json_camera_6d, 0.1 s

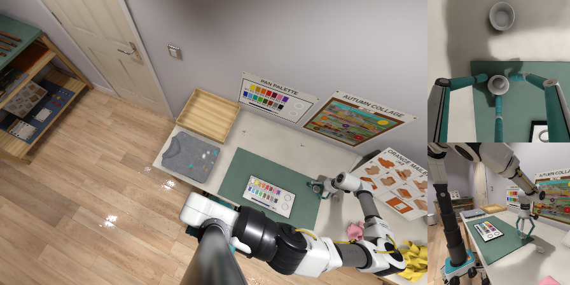R 663 299 1180, 0 37 93, -81 54 -21, 53, tips 0 -33 199, 28 16 199, -28 16 199. Base. Camera 2039, -1 -36 -93
{"arm": {"position": [0.663, 0.299, 1.180], "rotation": [0.581, 0.756, -0.301, -0.814, 0.542, -0.211], "gripper": 0.053, "thumb": [0.000, -0.033, 0.199], "index": [0.028, 0.016, 0.199], "middle": [-0.028, 0.016, 0.199]}, "base": [0.000, 0.000, 0.000]}

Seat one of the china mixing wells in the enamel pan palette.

{"arm": {"position": [0.664, 0.299, 1.182], "rotation": [0.581, 0.757, -0.298, -0.813, 0.546, -0.201], "gripper": 0.036, "thumb": [0.000, -0.027, 0.200], "index": [0.023, 0.014, 0.199], "middle": [-0.023, 0.013, 0.199]}, "base": [0.000, 0.000, 0.000]}
